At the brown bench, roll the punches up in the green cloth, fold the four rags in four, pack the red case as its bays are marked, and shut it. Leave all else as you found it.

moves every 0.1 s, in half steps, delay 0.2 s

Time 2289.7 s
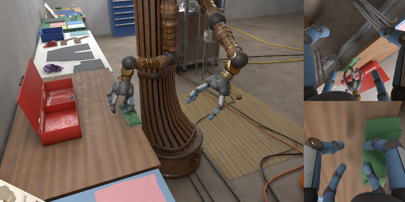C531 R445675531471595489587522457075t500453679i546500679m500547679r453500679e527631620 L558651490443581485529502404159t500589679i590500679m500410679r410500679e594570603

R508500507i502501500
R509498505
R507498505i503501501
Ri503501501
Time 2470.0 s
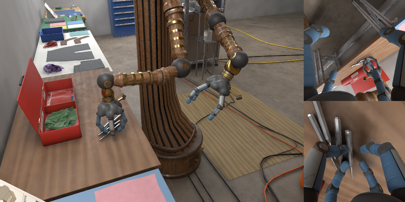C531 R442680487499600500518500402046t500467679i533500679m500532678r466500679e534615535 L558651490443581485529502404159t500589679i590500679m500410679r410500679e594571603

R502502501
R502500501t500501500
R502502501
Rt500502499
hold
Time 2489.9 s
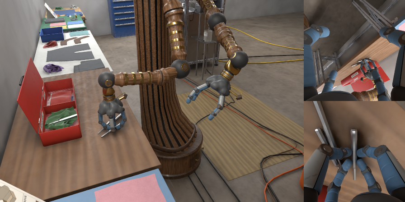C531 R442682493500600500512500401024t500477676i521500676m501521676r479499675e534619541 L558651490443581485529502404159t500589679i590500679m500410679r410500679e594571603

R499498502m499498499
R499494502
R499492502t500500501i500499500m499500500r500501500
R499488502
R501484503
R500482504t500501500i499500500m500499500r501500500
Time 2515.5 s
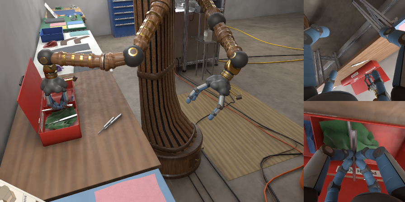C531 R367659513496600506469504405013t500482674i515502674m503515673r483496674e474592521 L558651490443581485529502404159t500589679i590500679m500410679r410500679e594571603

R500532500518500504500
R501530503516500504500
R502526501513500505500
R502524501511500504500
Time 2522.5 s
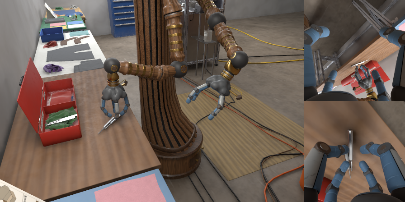C531 R443673512496600498529500404044t500468679i532500679m500532679r468500679e534628562 L558651490443581485529502404159t500589679i590500679m500410679r410500679e594571603

R499514504501500496500
R499510504
R499506504
R499504502
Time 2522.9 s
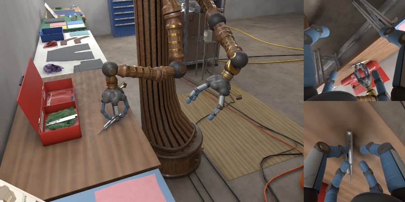C531 R443676512500600500529500404044t500468679i532500679m500532679r468500679e533628561 L558651490443581485529502404159t500589679i590500679m500410679r410500679e594571603

R501504503
R501504503
R499504502
R501502503
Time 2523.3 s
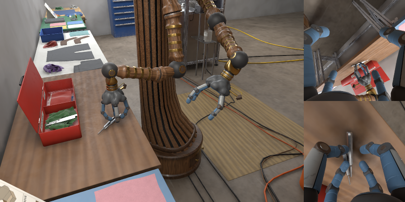C531 R443678512500600500529500404044t500468679i532500679m500532679r468500679e533628561 L558651490443581485529502404159t500589679i590500679m500410679r410500679e594571603

R504502501
R504502501
R504502500
R506502500
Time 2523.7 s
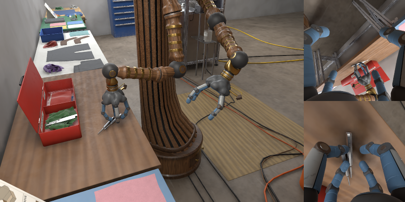C531 R444679512500600500529500404044t500468679i532500679m500532679r468500679e533628562 L558651490443581485529502404159t500589679i590500679m500410679r410500679e594571603

R507504498
R504506500
R504506500
R504504500
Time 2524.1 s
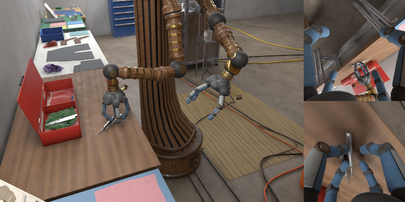C531 R445679511500600500529500404045t500468679i532500679m500532679r468499679e534628562 L558651490443581485529502404159t500589679i590500679m500410679r410500679e594571603

R504504500
R504504500
R506506500t500499500
R504506500
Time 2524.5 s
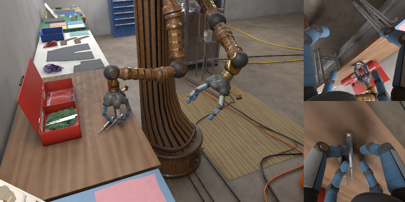C531 R445680511500600500529500404044t500468679i532500679m500532679r467500679e534628562 L558651490443581485529502404159t500589679i590500679m500410679r410500679e594571603

R503504499
R502500501
R503500503
Rt500501500e505498493
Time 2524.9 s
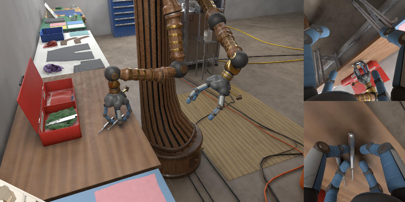C531 R446681510500600500529500404045t500467679i532500679m500532679r467500679e535628562 L558651490443581485529502404159t500589679i590500679m500410679r410500679e594571603

hold
hold
hold
Ri499500500m500499500r501500500
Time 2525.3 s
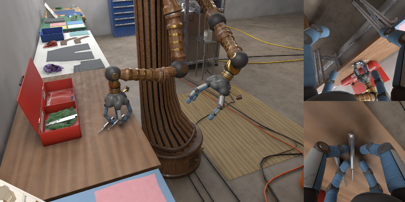C531 R447681510500600500529500404045t500467679i532500679m500532679r467500679e536628562 L558651490443581485529502404159t500589679i590500679m500410679r410500679e594571603

Rt500506498i492500497m500492497r508500497
Rt500510495i485500493m500485493r515500493
Rt500513494i482500491m500482491r519500491
Ri487500494m500487494
R499500502t500504499i494500498m500493497r507500497
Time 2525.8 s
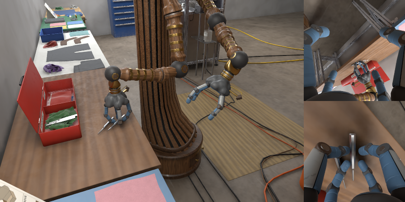C531 R447681510500600500529500404032t500473677i525500676m500525676r474500676e536628562 L558651490443581485529502404159t500589679i590500679m500410679r410500679e594571603

hold
hold
hold
hold
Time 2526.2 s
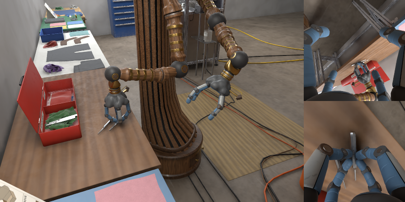C531 R447682510500600500529500404018t500480674i516502672m502518673r482498673e535628562 L558651490443581485529502404159t500589679i590500679m500410679r410500679e594571603

hold
R499502504
R499504504
hold
R499504502
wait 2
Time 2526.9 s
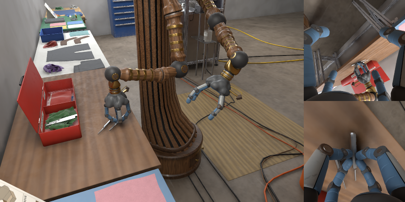C531 R447682510500600500529500404018t500480674i516502672m502518673r483498673e535628562 L558651490443581485529502404159t500589679i590500679m500410679r410500679e594571603

Rr504502498
Ri496498498
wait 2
R499502502
R499500502
R499496504
R499492504
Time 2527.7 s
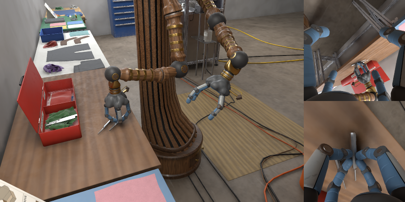C531 R447682510500600500529500404017t500481674i516502672m502517673r483498673e535628562 L558651490443581485529502404159t500589679i590500679m500410679r410500679e594571603

R499488502
R501486503
R501486503
R499486502
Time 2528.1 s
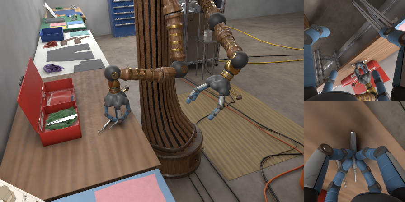C531 R447680510500600500529500404017t500480674i516502672m502517673r483498673e535628562 L558651490443581485529502404159t500589679i590500679m500410679r410500679e594571603

R499490504
R499494504
hold
hold
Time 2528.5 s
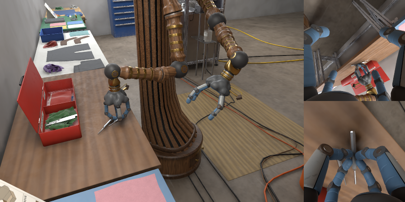C531 R447678510500600500529500404017t500481674i515502672m502517673r483497673e535628562 L558651490443581485529502404159t500589679i590500679m500410679r410500679e594571603

R497478503499500502500
R492456499498500506500
R490446498497500507500i499499499e500494487
R485450499495500507500e500492477
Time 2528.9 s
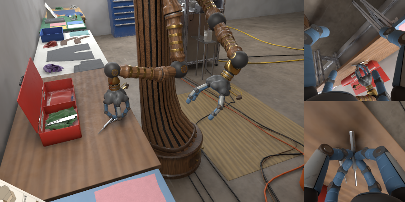C531 R446675510499600500529500404016t500481674i513501671m502516673r483497673e535628561 L558651490443581485529502404159t500589679i590500679m500410679r410500679e594571603

R463454501496506505500e499480446
R439458503498514506500e487472427
R427458501497516507500e473474430
R425458500495516507500e464478442
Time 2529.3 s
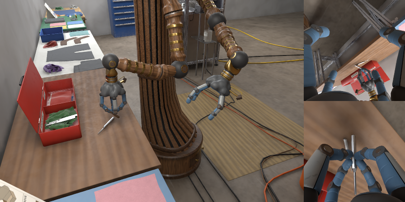C531 R440665509494600497526499404015t500481673i513500670m503517673r482497673e535626556 L558651490443581485529502404159t500589679i590500679m500410679r410500679e594571603

R427458501495516509500e463476445
R429460501495516509500
R434472501496516505500
R435486501498518499500
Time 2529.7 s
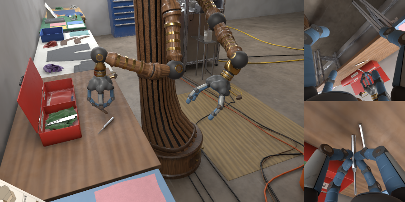C531 R424656509489599496514497401015t500481673i513500670m503516673r482497673e527620542 L558651490443581485529502404159t500589679i590500679m500410679r410500679e594571603

R438494500499518497500
R438494500500518500500
R441494499500518500500e454466457
R441492499499518497500
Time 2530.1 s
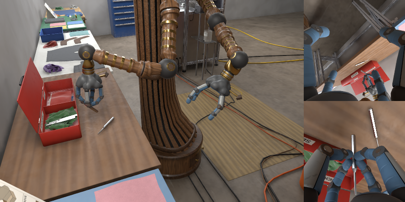C531 R410653509489599496501496400015t500481673i513500670m503517673r482497673e516614531 L558651490443581485529502404159t500589679i590500679m500410679r410500679e594571603

R441492499499518497500
R440492501498518499500
R440494501498516499500
R440494501499516497500
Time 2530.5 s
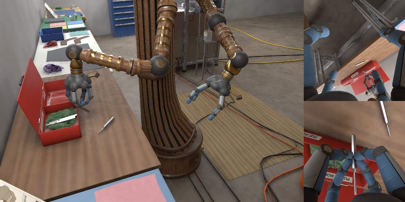C531 R397652508491600497487496401015t500481673i513500670m503517673r482497673e505606523 L558651490443581485529502404159t500589679i590500679m500410679r410500679e594572603

R448498502499512497500
R456502505498508499500
R459504506500506500500
R459502506501506498500e460474493
